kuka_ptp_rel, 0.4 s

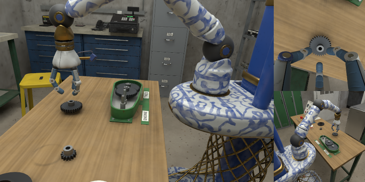R joints -6 43 -3 76 2 62 -71, 613 41 88, -1 -1 -100, 28 96 -1, 42, tips 0 -29 147, 24 14 146, -25 15 146. Torso joints 527. Base. Camera 442 724 387, -10 -91 -40, -99 9 5

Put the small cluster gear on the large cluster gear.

PTP_REL {A1 0.07, A2 0.70, A3 0.22, A4 -0.23, A5 -0.01, A6 -0.51, A7 -0.33}
GRIP(41.2)
